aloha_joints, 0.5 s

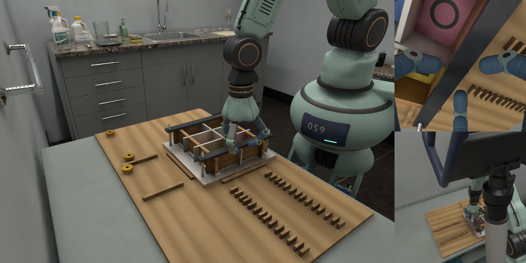R joints 18 30 121 15 24 -107, 383 -115 80, 1 7 -100, 26 96 7, 46, tips 0 -31 133, 27 16 132, -27 16 132. Torso joints 291. Base. Camera 900 217 446, -64 -61 -46, -69 73 -1
[0.316, 0.527, 2.110, 0.262, 0.412, -1.861, 0.32, 0.000, -0.031, 0.133, 0.027, 0.016, 0.132, -0.027, 0.016, 0.132, 0.291, 0.000, 0.000, 0.000]

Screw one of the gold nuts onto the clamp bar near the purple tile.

[0.292, 0.411, 2.110, 0.103, 0.515, -1.685, 0.33, 0.000, -0.031, 0.133, 0.027, 0.015, 0.133, -0.027, 0.015, 0.133, 0.291, 0.000, 0.000, 0.000]
